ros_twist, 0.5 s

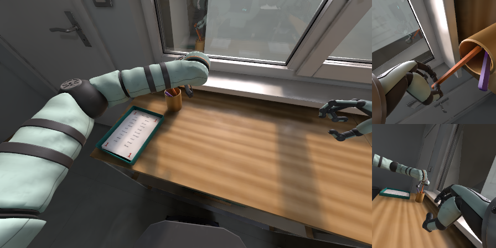R 447 -301 194, -2 71 -70, 70 52 50, 19, tips 14 17 91, 14 61 92, 5 37 62. L 692 158 179, 17 91 -39, -98 18 0, 0, tips 16 -28 91, 19 -45 92, 6 -37 53. Base. Head 6 36. Camera 235 7 452, 59 9 -80, 10 -99 -3

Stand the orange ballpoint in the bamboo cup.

right_twist: {linear: {x: 0.000, y: 0.000, z: 0.000}, angular: {x: 0.00, y: 0.00, z: 0.00}}
right_gripper: {position: 0.019}
right_thumb: {thumb_x: 0.000, thumb_y: 0.000, thumb_z: 0.000}
right_index: {index_x: 0.000, index_y: 0.000, index_z: 0.000}
right_middle: {middle_x: 0.000, middle_y: 0.000, middle_z: 0.000}
left_twist: {linear: {x: -0.002, y: -0.006, z: -0.064}, angular: {x: 0.00, y: 0.00, z: 0.00}}
left_gripper: {position: 0.000}
left_thumb: {thumb_x: 0.000, thumb_y: 0.000, thumb_z: 0.000}
left_index: {index_x: 0.000, index_y: 0.000, index_z: 0.000}
left_middle: {middle_x: 0.000, middle_y: 0.000, middle_z: 0.000}
cmd_vel: {linear: {x: 0.000, y: 0.000}, angular: {z: 0.000}}
head: {pan: 0.00, tilt: 0.00}
